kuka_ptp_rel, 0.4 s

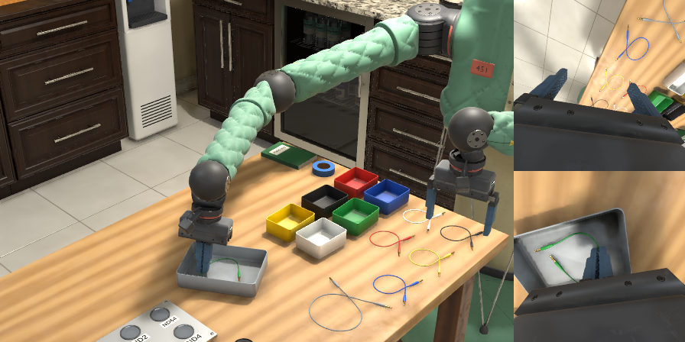R joints 79 31 -76 52 73 -81 2, 1076 -364 23, 17 -1 -98, 30 -95 7, 3. L joints 90 35 -82 93 90 -98 58, 840 124 179, 0 0 -100, 0 -100 0, 110. Torso joints 572. Camera 2110 447 989, -74 -47 -48, -54 84 -1

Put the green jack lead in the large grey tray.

R: PTP_REL {A1 0.07, A2 0.14, A3 0.06, A4 0.21, A5 0.00, A6 -0.15, A7 0.04}
R: GRIP(21.6)
